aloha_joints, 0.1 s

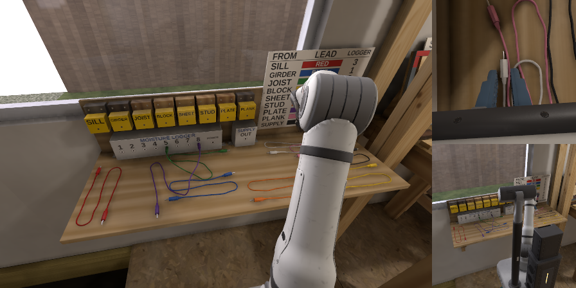R joints 26 30 87 -32 49 80, 602 -366 38, 9 -49 -87, -100 -6 -7, 17. Torso joints 270. Base. Head -9 38. Camera 10 137 514, 78 -12 -61, -15 -99 0
[0.458, 0.528, 1.513, -0.557, 0.853, 1.389, 0.15, 0.270, 0.000, 0.000, 0.000, -0.152, 0.660]

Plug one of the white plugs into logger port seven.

[0.467, 0.563, 1.502, -0.580, 0.836, 1.457, 0.15, 0.270, 0.000, 0.000, 0.000, -0.153, 0.660]
